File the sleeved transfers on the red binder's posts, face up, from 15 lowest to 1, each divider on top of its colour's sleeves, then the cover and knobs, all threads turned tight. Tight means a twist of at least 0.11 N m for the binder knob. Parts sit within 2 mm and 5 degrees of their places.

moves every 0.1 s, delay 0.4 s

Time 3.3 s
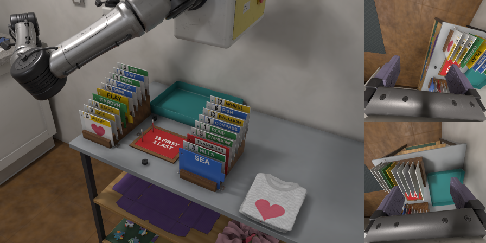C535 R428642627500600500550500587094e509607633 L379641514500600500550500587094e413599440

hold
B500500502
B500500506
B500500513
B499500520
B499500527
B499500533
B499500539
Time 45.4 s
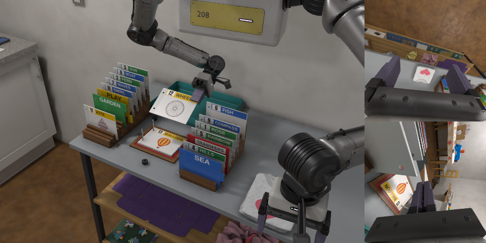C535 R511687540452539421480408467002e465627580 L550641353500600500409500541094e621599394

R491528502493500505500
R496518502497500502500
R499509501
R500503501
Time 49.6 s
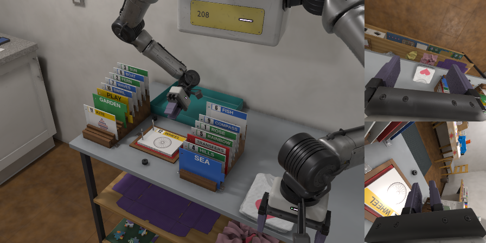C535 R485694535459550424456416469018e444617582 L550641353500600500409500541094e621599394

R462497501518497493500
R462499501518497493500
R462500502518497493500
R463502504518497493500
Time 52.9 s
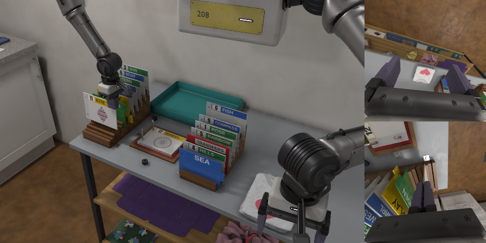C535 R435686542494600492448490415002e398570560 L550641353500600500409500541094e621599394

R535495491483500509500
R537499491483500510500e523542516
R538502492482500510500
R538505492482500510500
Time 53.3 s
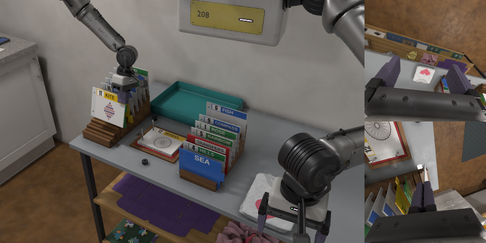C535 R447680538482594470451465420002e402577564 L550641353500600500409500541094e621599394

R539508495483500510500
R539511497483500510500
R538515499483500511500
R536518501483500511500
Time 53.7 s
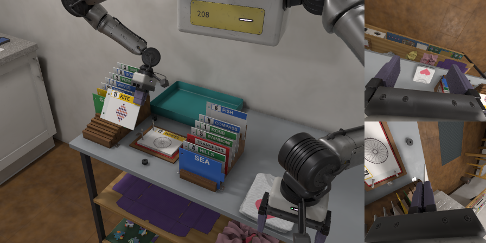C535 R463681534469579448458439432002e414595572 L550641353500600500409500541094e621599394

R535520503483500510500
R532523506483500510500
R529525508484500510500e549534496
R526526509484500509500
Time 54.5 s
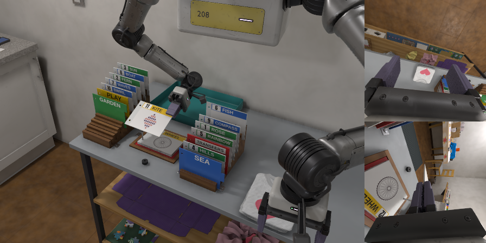C535 R492697536451532419483405473002e455627576 L550641353500600500409500541094e621599394

R510520509494500505500
R504515504496500503500
R500511501
hold
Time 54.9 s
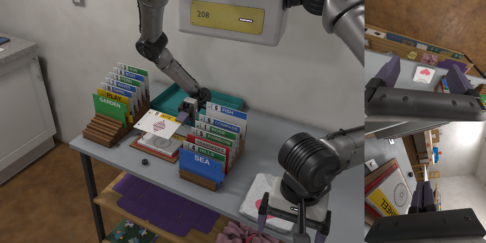C535 R500708540449511415494401491002e477636571 L550641353500600500409500541094e621599394

hold
hold
hold
hold
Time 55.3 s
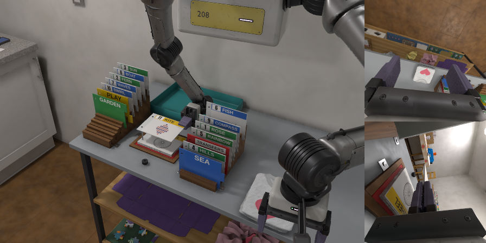C535 R501712541449506414497400495002e487639566 L550641353500600500409500541094e621599394

R500501500
hold
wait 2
R499500500499500497500
R499501500497500493500
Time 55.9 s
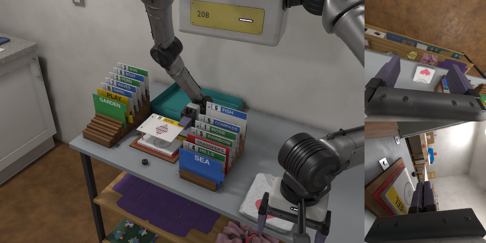C535 R501713541449506414497400495002e487639566 L550641353500600500409500541094e621599394

R498502500495501489500
R497503499494501486500
R496503499495501487500
R496503501496502488500
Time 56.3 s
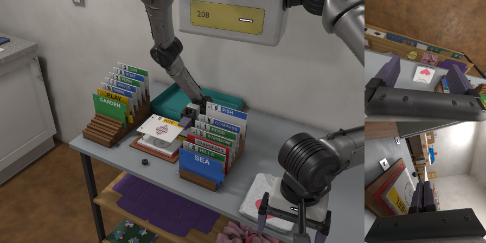C535 R501713541449507414492400497002e486639566 L550641353500600500409500541094e621599394

R498502501497501492500
R498501501498501495500
hold
hold
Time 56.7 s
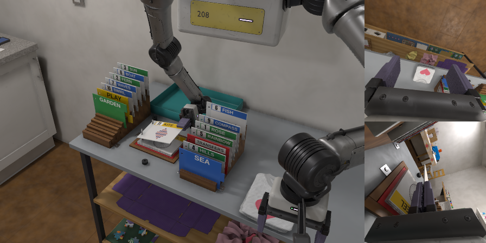C535 R499714540449510415473404505002e485639566 L550641353500600500409500541094e621599394

hold
R500500501500500500516
hold
R500500500
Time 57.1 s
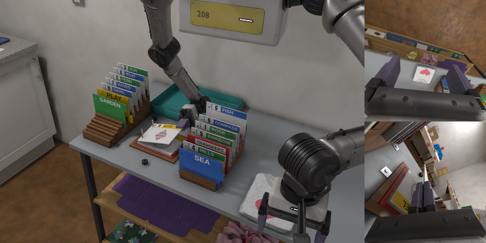C535 R499714541449510414469405507002e484639566 L550641353500600500409500541094e621599394

hold
hold
hold
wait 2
R508500496
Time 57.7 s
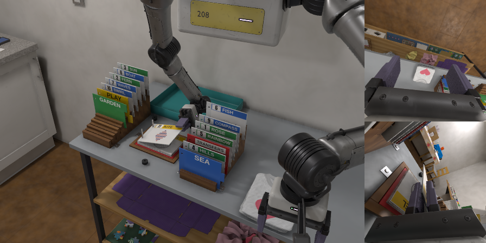C535 R499714541449510415469405507018e484639566 L550641353500600500409500541094e621599394

R520500489
R524494486
R515483491
R501476499501500500500e478487522
R494474502503499499500e473483527
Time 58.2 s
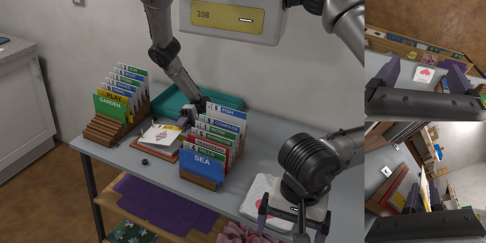C535 R501714540449510415469405507018e487639565 L550641353500600500409500541094e621599394

R492476501505499498500e469482524
R489477501506499498500e466483520
R486479503508498497500
R483480504510498496500
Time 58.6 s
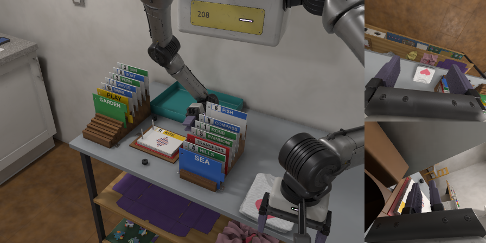C535 R505707536449512415469405506018e480635572 L550641353500600500409500541094e621599394

R481482504511498496500
R479484504512497495500
R477485506513497495500
R475485507514497495500
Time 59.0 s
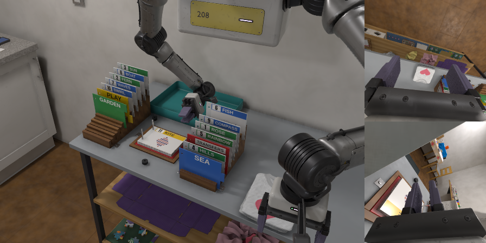C535 R501698537451523416464407495018e465627581 L550641353500600500409500541094e621599394

R475487507514497494500
R474488506515497494500
R473489507516498494500
R472490508516498494500
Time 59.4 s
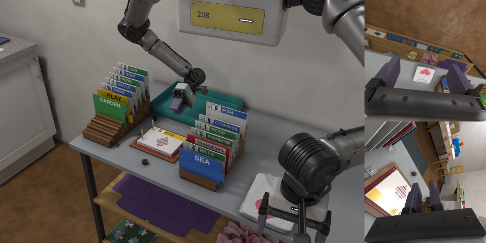C535 R491691540457542420458412476018e448616585 L550641353500600500409500541094e621599394

R471492509516497494500
R471493509516497493500
R472494510516497493500
R473496510516497494500
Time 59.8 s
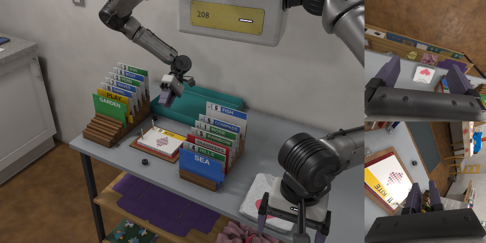C535 R480686543465563431451425456018e431604584 L550641353500600500409500541094e621599394

R473498511516497494500
R473499511516497494500
R474500511516497494500
R476502511515497494500
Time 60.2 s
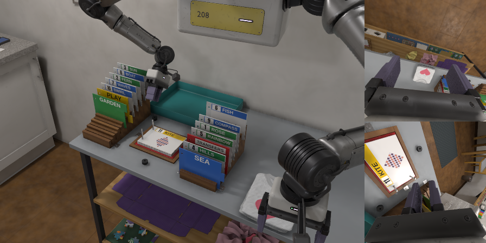C535 R468683547475581447447443437018e416591578 L550641353500600500409500541094e621599394

R477504512514498494500
R478506513514498495500
R480509513513498495500
R483512512512498495500
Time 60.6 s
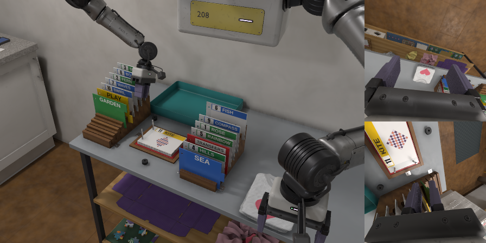C535 R457682552485593467446464424018e406580571 L550641353500600500409500541094e621599394

R486514512511498496500
R487517510509498497500
R489518508507499497500
R491517506506499498500
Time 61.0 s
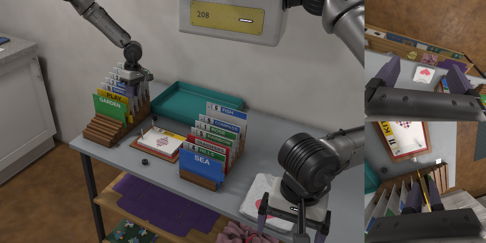C535 R448686558494599485446484417018e402574566 L550641353500600500409500541094e621599394

R494512504504499499500
hold
hold
hold
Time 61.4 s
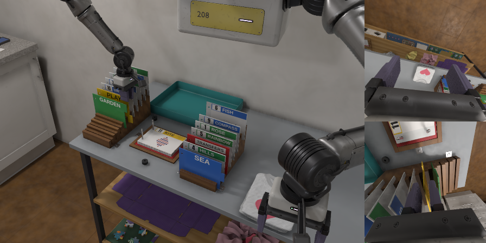C535 R443693562499600497447497415018e402577566 L550641353500600500409500541094e621599394

R500500500500500500482
hold
hold
hold
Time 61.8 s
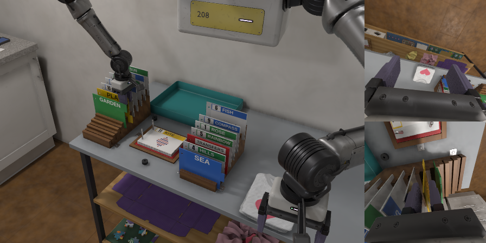C535 R442695563500600500448500415018e403577566 L550641353500600500409500541094e621599394

hold
hold
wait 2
R500490500
R500473500
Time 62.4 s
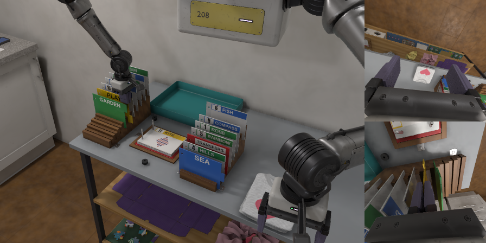C535 R442695562500600500448500415002e403577566 L550641353500600500409500541094e621599394

R502461500499500501500
R508460500496500502500
R515465499492500504500
R520469497489500506500
R524473496487500508500
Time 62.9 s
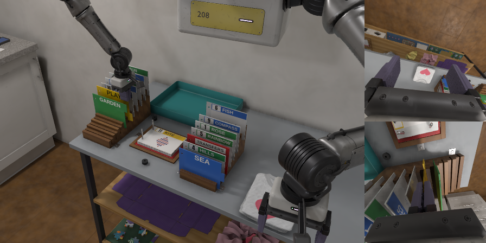C535 R442688562499600500448499415002e400570563 L550641353500600500409500541094e621599394

R528478494485500509500
R530484492484500509500
R531488490483500510500
R531494487482500510500
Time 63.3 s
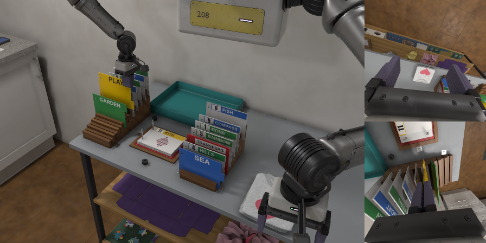C535 R449673561492599487449485415002e399566563 L550641353500600500409500541094e621599394

R531500486482500510500
R531506484483500510500e533541524
R531510483483500510500
R531515482483500510500
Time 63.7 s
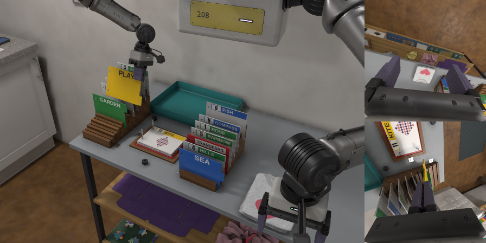C535 R461666558479591465453459422002e407577573 L550641353500600500409500541094e621599394

R530520483483500510500
R528524484483500510500
R527528486483500510500
R525532489483500510500
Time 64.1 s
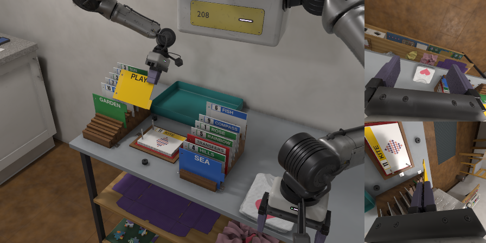C535 R474669550466575443461434436002e422595582 L550641353500600500409500541094e621599394

R524536491483500510500
R522538493484500509500
R520538495485500509500e548537484
R517538498486500509500
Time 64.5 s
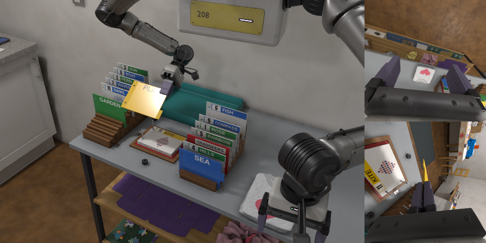C535 R486680544456552427473415455002e442612585 L550641353500600500409500541094e621599394

R515537499487500508500
R512534500489500507500
R509530501491500506500e551520479
R505523501495500503500e542513484
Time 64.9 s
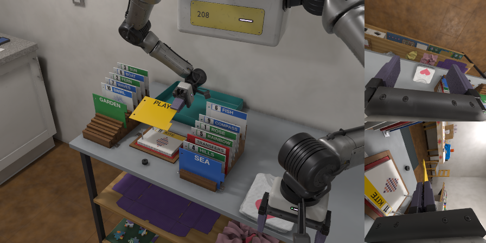C535 R495696541450526417486403478002e463628578 L550641353500600500409500541094e621599394

R502515502499500501500e525507489
R499508501e511504493
Re503502498
R500501501
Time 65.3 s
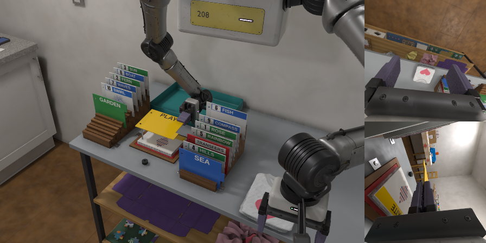C535 R500709540449507414496400494002e484637569 L550641353500600500409500541094e621599394

hold
hold
hold
R500500500498501497500
